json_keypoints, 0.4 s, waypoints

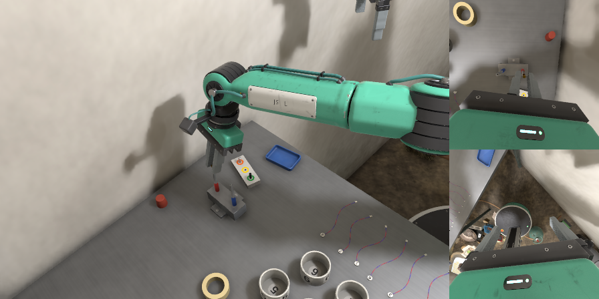R 435 -249 299, 0 0 -100, 0 -100 0, 110. L 824 -31 124, 26 14 -96, 49 -87 1, 15. Camera 764 568 818, 3 -68 -73, -99 7 -11
{"right": {"points": [435.6, -249.0, 419.1, 435.3, -183.9, 299.2, 435.4, -313.9, 299.1]}, "left": {"points": [793.5, -47.3, 238.7, 832.8, -46.0, 123.9, 815.5, -15.3, 123.8]}}

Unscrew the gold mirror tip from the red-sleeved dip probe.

{"right": {"points": [435.4, -249.3, 419.1, 435.3, -184.4, 299.1, 435.4, -314.4, 299.1]}, "left": {"points": [787.1, -27.5, 239.1, 822.9, -46.3, 124.7, 823.0, -11.1, 124.4]}}
